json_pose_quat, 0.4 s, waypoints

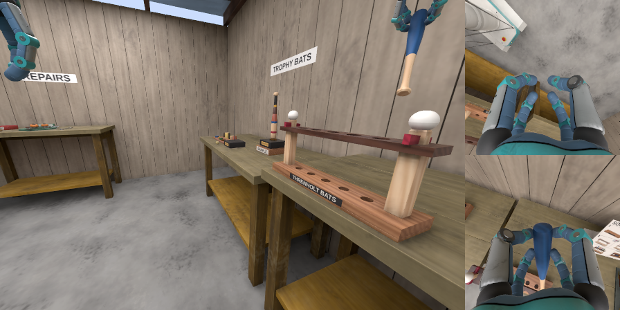R 559 -589 462, 27 -65 -71, -91 8 -42, 38, tips 0 -25 123, 27 0 123, 0 26 122, -25 0 123. L 465 232 289, 3 -1 -100, -1 100 -1, 28, tips 0 20 123, 21 0 123, 0 -21 123, -21 0 123. Base. Head -12 15. Camera 169 -20 236, 94 -20 -26, -21 -98 0
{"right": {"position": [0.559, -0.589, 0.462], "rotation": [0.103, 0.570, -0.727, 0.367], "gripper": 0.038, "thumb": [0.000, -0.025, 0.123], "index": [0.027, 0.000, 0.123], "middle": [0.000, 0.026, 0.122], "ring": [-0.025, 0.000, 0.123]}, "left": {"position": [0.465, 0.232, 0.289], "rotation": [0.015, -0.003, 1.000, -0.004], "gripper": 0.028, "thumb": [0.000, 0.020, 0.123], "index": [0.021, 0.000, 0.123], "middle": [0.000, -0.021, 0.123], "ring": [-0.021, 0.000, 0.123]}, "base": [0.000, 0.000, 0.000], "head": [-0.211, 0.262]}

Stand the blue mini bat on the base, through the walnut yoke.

{"right": {"position": [0.635, -0.513, 0.481], "rotation": [0.119, 0.504, -0.693, 0.502], "gripper": 0.023, "thumb": [0.000, -0.014, 0.118], "index": [0.013, 0.001, 0.118], "middle": [-0.004, 0.012, 0.116], "ring": [-0.012, 0.001, 0.118]}, "left": {"position": [0.465, 0.233, 0.289], "index": [0.020, 0.000, 0.123]}}
